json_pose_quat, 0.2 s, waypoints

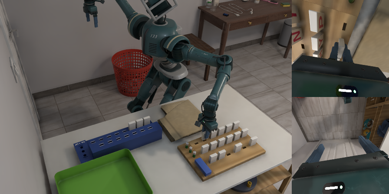R 381 -293 417, 0 0 -100, 0 100 0, 110. L 213 681 65, 0 0 -100, -14 -99 0, 15. Base. Camera 1084 1366 1141, -45 -65 -61, -82 57 0
{"right": {"position": [0.381, -0.293, 0.417], "rotation": [0.000, 0.000, 1.000, 0.000], "gripper": 0.110}, "left": {"position": [0.213, 0.681, 0.065], "rotation": [0.002, -0.998, 0.069, 0.002], "gripper": 0.015}, "base": [0.000, 0.000, 0.000]}

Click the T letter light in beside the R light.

{"left": {"position": [0.227, 0.669, 0.099], "gripper": 0.000}}
